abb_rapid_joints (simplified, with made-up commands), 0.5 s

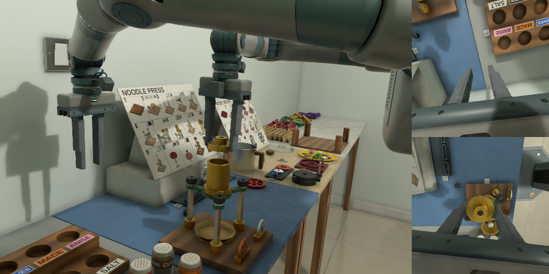R joints 91 13 -91 110 90 -89 18, 495 32 242, 0 0 -100, -98 19 0, 65. L joints 100 25 -118 66 -71 72 -151, 753 228 194, 0 0 -100, 12 99 0, 38. Torso joints 785. Base. Camera 151 808 449, 44 -87 -22, -89 -46 5
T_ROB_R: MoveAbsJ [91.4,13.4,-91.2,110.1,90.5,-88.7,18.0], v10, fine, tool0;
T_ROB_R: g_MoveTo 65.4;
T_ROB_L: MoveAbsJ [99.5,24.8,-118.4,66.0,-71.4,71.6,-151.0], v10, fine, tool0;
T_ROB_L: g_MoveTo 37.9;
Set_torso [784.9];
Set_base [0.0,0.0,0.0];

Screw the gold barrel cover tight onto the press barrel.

T_ROB_R: MoveAbsJ [91.5,4.4,-90.4,106.5,91.0,-89.5,4.7], v150, fine, tool0;
T_ROB_R: g_MoveTo 45.2;
Set_base [-0.1,0.1,0.0];
